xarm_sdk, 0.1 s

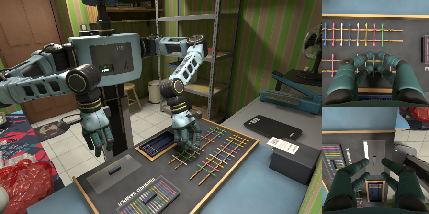R 490 -192 145, 0 0 -100, -98 -21 0, 26, tips 19 -21 131, 19 21 131, -19 21 131, -19 -21 131. L 573 111 75, 41 10 -90, 22 -98 0, 9, tips 19 13 131, 19 -12 131, -19 -13 131, -19 12 131. Base. Camera 986 -249 492, -78 45 -43, 51 86 -4
right.set_servo_cartesian([489.7, -191.5, 145.2, 179.9, 0.0, -78.0])
right.set_gripper_position(196)
right.move_thumb(18.6, -21.1, 130.9)
right.move_index(18.6, 20.9, 131.2)
right.move_middle(-18.6, 21.0, 131.2)
right.move_ring(-18.6, -20.9, 131.2)
left.set_servo_cartesian([573.1, 110.7, 74.6, -179.9, -25.2, 12.6])
left.set_gripper_position(65)
left.move_thumb(18.6, 12.5, 131.2)
left.move_index(18.6, -12.3, 131.2)
left.move_middle(-18.6, -13.1, 130.9)
left.move_ring(-18.6, 12.4, 130.7)
base.move(0.0, 0.0, 0.0)

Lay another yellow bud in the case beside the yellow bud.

right.set_servo_cartesian([489.8, -191.4, 145.1, 179.9, 0.0, -77.9])
right.set_gripper_position(200)
right.move_thumb(18.6, -21.4, 131.0)
right.move_index(18.6, 21.1, 131.2)
right.move_middle(-18.6, 21.3, 131.2)
right.move_ring(-18.6, -21.1, 131.2)
left.set_servo_cartesian([617.9, 145.4, 63.5, -180.0, -28.4, 12.4])
left.move_thumb(18.6, 12.3, 130.9)
left.move_index(18.6, -12.4, 130.8)
left.move_middle(-18.6, -13.6, 130.9)
left.move_ring(-18.6, 12.8, 130.6)
base.move(0.0, 0.1, 0.0)
